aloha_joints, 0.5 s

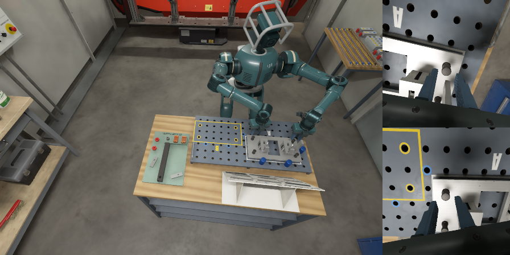R joints 111 17 -112 86 -68 77 -126, 487 -48 956, 0 0 -100, -14 99 0, 32. L joints 100 38 -100 87 -82 86 -139, 520 199 937, 0 0 -100, 11 99 0, 32. Torso joints 348. Base. Camera 1113 -424 1915, -57 -2 -82, 0 100 -3
[1.741, 0.670, -1.753, 1.514, -1.433, 1.503, -2.424, 0.29, 1.943, 0.290, -1.960, 1.493, -1.180, 1.338, -2.197, 0.29, 0.348, 0.000, 0.000, 0.000]

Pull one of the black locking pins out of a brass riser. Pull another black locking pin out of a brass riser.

[1.740, 0.671, -1.752, 1.517, -1.435, 1.500, -2.421, 0.29, 1.914, 0.287, -1.983, 1.490, -1.204, 1.299, -2.204, 0.29, 0.347, 0.000, 0.000, 0.000]
